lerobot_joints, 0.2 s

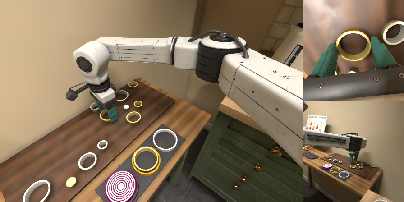R joints 34 84 -93 69 -94 85 -61, 908 35 36, 0 0 -100, 99 11 0, 65. Torso joints 385. Base. Camera 507 143 461, 56 -45 -69, -63 -78 0
{"j1.pos": 34.1, "j2.pos": 83.8, "j3.pos": -93.4, "j4.pos": 68.8, "j5.pos": -94.4, "j6.pos": 84.8, "j7.pos": -61.0, "grip.pos": 69, "t1.pos": 384.9, "forward.pos": 0.0, "left.pos": 0.0, "turn_left.pos": 0.0}

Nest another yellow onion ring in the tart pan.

{"j1.pos": 34.6, "j2.pos": 85.1, "j3.pos": -92.7, "j4.pos": 70.0, "j5.pos": -93.5, "j6.pos": 85.9, "j7.pos": -60.5, "grip.pos": 66, "t1.pos": 385.0, "forward.pos": 0.2, "left.pos": 0.0, "turn_left.pos": 0.0}
